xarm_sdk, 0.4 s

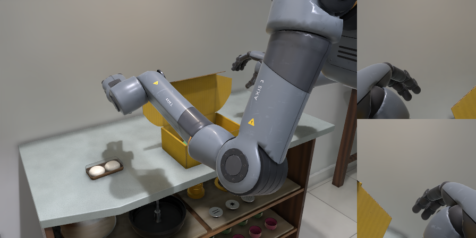R 591 17 197, 47 36 -80, 82 15 55, 66, tips 17 6 124, 27 88 125, 6 88 124, -16 89 121. L 553 448 188, 64 -15 -76, -77 -24 -59, 66, tips 17 -6 124, 27 -88 125, 6 -88 125, -13 -40 67. Base. Camera -350 587 522, 86 -30 -41, -34 -94 -2
right.set_servo_cartesian([591.4, 16.9, 197.3, 145.7, -13.1, 109.4])
right.set_gripper_position(580)
right.move_thumb(17.1, 5.8, 123.7)
right.move_index(27.3, 87.8, 124.6)
right.move_middle(5.6, 87.9, 124.5)
right.move_ring(-16.3, 88.7, 121.4)
left.set_servo_cartesian([553.0, 448.2, 187.8, -141.9, -15.9, -84.5])
left.set_gripper_position(584)
left.move_thumb(16.9, -5.8, 123.8)
left.move_index(27.3, -88.2, 124.7)
left.move_middle(5.6, -88.2, 124.8)
left.move_ring(-13.1, -40.1, 67.2)
base.move(0.0, 0.0, 0.0)

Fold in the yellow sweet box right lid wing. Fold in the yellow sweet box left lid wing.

right.set_servo_cartesian([652.7, 30.9, 187.4, 139.8, -16.7, 105.6])
right.set_gripper_position(584)
right.move_thumb(16.9, 6.0, 123.8)
right.move_index(27.3, 87.7, 124.6)
right.move_middle(5.6, 88.1, 124.5)
right.move_ring(-16.7, 88.5, 121.4)
left.set_servo_cartesian([572.3, 447.8, 186.8, -139.2, -17.0, -82.4])
left.set_gripper_position(589)
left.move_thumb(16.6, -5.7, 123.7)
left.move_index(27.3, -88.3, 124.0)
left.move_middle(5.6, -87.8, 124.8)
left.move_ring(-13.1, -40.2, 67.5)
